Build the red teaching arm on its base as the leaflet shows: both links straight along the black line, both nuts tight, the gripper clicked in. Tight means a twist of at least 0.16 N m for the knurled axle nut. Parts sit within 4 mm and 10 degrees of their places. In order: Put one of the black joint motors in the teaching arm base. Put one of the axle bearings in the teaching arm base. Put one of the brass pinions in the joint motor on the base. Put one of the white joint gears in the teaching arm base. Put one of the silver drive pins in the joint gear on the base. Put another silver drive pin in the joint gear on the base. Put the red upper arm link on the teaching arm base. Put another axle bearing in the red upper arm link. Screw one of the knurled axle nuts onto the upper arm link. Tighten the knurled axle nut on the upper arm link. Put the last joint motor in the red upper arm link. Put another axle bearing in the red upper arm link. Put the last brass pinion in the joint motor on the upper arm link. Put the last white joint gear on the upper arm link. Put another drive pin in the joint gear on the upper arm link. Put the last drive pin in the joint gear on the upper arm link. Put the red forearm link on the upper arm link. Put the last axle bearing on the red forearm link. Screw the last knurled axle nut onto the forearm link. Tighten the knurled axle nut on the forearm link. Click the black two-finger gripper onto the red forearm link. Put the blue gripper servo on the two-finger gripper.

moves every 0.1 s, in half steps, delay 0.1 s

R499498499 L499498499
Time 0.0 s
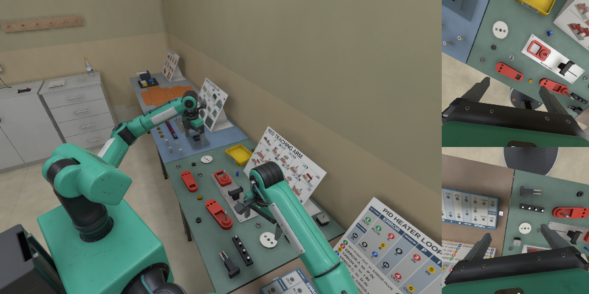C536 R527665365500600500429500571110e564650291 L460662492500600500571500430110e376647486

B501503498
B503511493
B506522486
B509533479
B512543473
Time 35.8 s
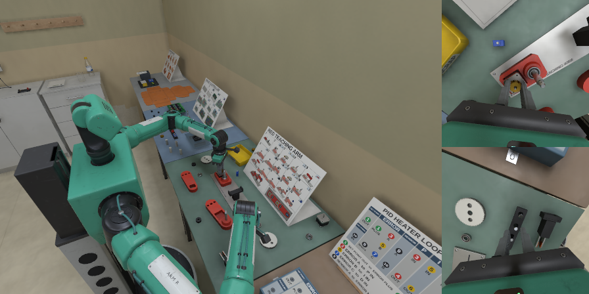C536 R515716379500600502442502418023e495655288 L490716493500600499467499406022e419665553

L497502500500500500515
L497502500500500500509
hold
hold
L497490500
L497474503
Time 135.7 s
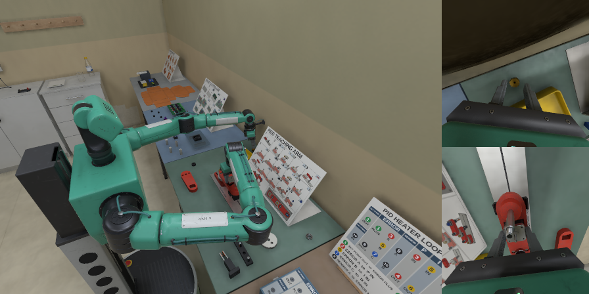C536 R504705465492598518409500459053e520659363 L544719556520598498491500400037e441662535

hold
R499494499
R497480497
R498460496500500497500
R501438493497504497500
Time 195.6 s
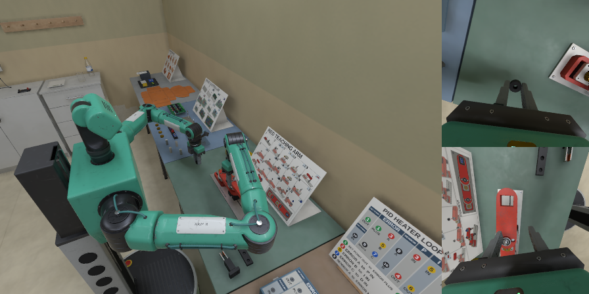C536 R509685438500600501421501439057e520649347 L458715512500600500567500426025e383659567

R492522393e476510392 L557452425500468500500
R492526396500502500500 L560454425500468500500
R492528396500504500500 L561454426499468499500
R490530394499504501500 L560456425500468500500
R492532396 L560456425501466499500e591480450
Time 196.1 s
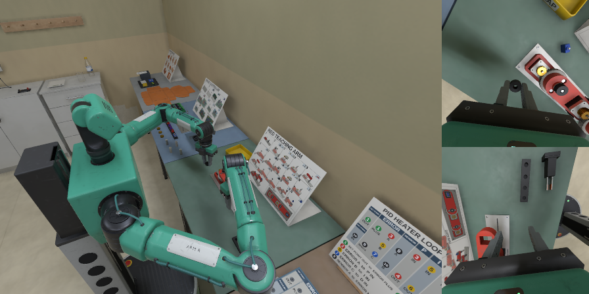C536 R507691410500600501419501442057e514652319 L474703493499600500586501449025e409656559

R492534398500502500500 L561458423501466499500e591476444
R491536400500504500500 L563460425500468497500e583476440
R491540400 L560464425499468499500e580482438
R492536401499502499500 L563460425499468499500e576476434
R489546401497502500500 L560468425500468500500
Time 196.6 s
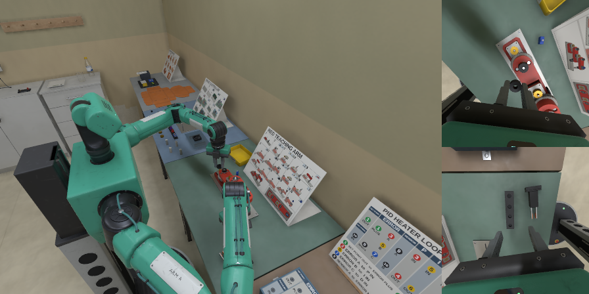C536 R506700384500600502417501444057e497654291 L491692474499600500597501476025e432650545

R494540411500504500500 L560466428500468497500
R492544420500504500500 L552478434500468497500
R494538438 L544486445499468499500
R494532456499502499500 L535494459499470499500
R497526476 L521506476500478500500
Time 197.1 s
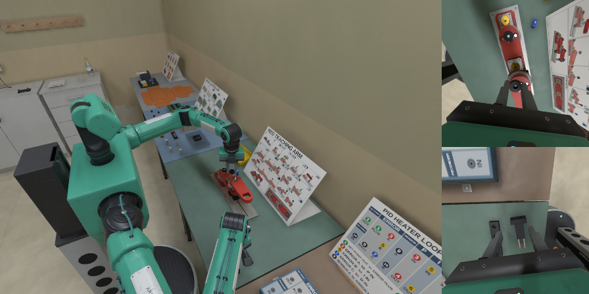C536 R505712361501600501416501446057e477652273 L506685456499600500600501505025e448646528

R498518490500504500500 L511510488501484499500
R497508497 L501508496
hold
hold
hold
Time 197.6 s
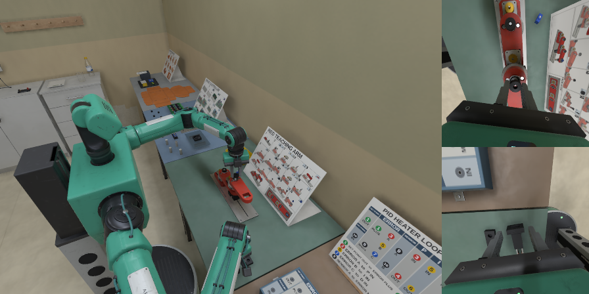C536 R505717358501600501415501448057e474652271 L509687452500600500598500518025e451646523

hold
hold
L497498503
R497498503 L496498504
R497498506 L496498504
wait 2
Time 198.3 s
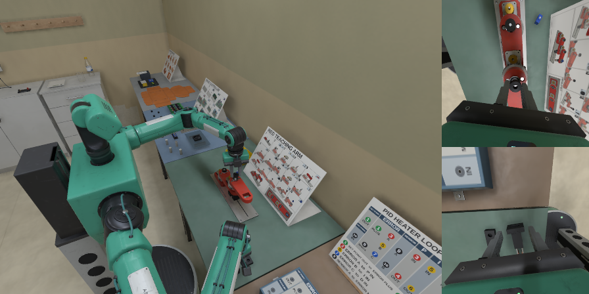C536 R505717359501600501415501448057e474652271 L509687453500600500598500517025e451646524

hold
L496498502
R497498500 L496498502497500500500
L494500500
hold
L496502502
L497504503
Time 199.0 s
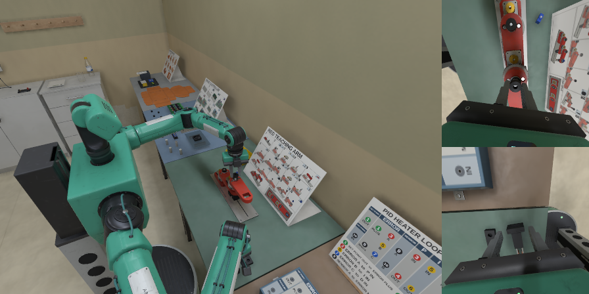C536 R505717359501600501415501448057e474652271 L509687453500600499598501517025e451647524

L497506503
L497504500
L497504500
L497506500
L496506502
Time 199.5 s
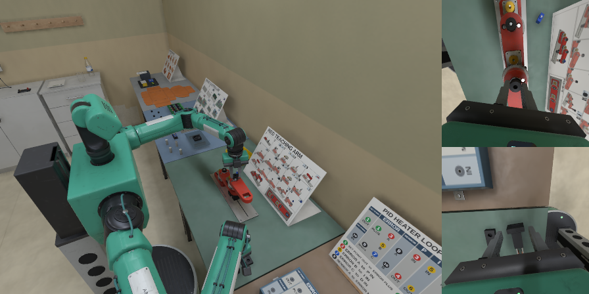C536 R505717359501600501415501448057e474652271 L509689453500600499598501517025e450648524

L496504502
L497498500
hold
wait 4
L496498502500544500500
L496498502499588499500
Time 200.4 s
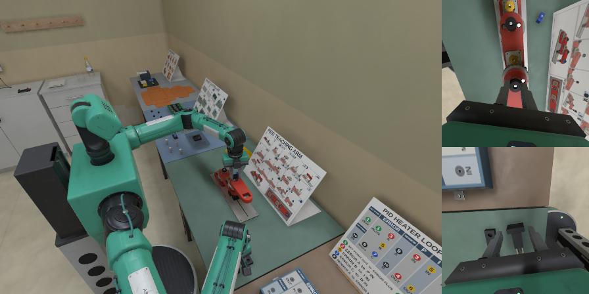C536 R505717359501600501415501448057e474652271 L509690453500600499598501517025e450648524

L497498500499610499500
L499498501501610499500e501500499
L499498501500612497500
L499498501500612497500
L499498501499612499500e503500497
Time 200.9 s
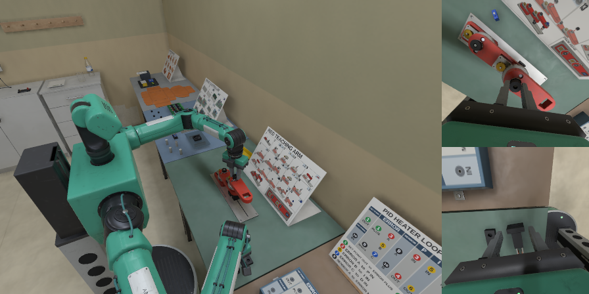C536 R505717358501600501415501448057e474652271 L509690453500600499575500434025e450649524

L497498500499612499500
L497498500500612497500
L497498500500612497500
L497498500500612500500e501498499
L497498500500612500500
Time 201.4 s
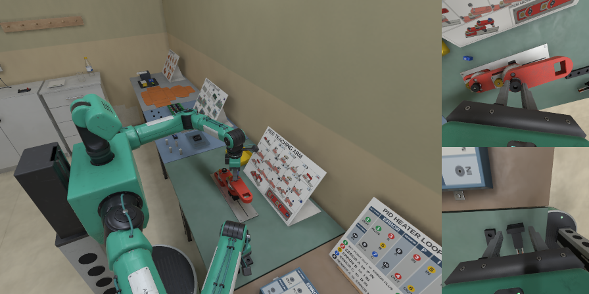C536 R505717359501600501415501448057e474652271 L509690453500600499484499401025e450649525

L497498500499610499500
L497498500499612499500
L497498500501612499500e501498499
L497498500501612499500
L497498500499612499500
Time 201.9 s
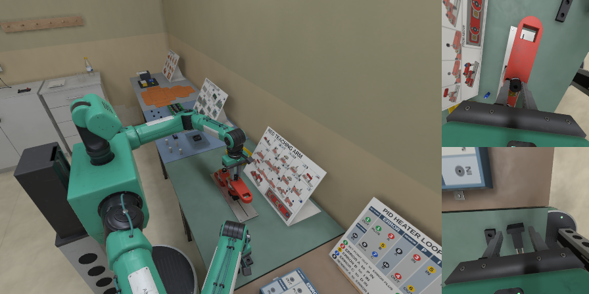C536 R505717359501600501415501448057e474652271 L509690453500600499408500460025e450649524

L497498500499612499500
L497498500500612497500e503496500
L497498500500612497500
L497498500500612497500
L497498500499612499500
